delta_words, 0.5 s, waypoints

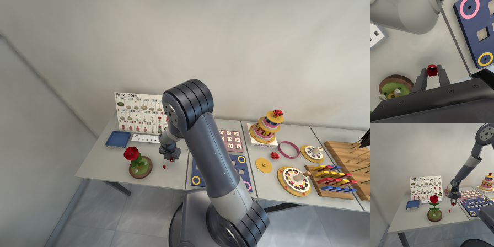R -83 733 331, 0 100 0, 94 0 -35, 28. Base. Head 6 50. Camera 824, 0 77 64, 100 0 0

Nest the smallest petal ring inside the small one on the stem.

R left 72 up 161 near 5 ccw 5 close 1 B500500500
